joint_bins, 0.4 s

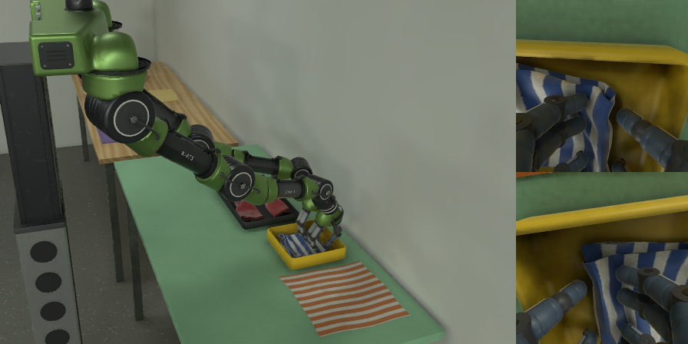R joints -17 45 31 -6 -41 -158, 719 -16 30, -10 12 -99, -99 -1 10, 27, tips 0 -23 145, 12 21 146, -12 21 146. L joints -13 41 39 -2 -45 -165, 718 57 30, -11 -12 -99, 99 -3 -11, 26, tips 0 22 146, 12 -22 147, -12 -21 147. Torso joints 727. Base. Camera -36 -1380 1014, 32 84 -43, 94 -34 3

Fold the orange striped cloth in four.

128 125 134 128 125 128 56 128 128 128 128 128 128 128 128 128 128 128 129 128 127 128 56 128 128 128 128 128 128 128 128 128 128 128 128 128
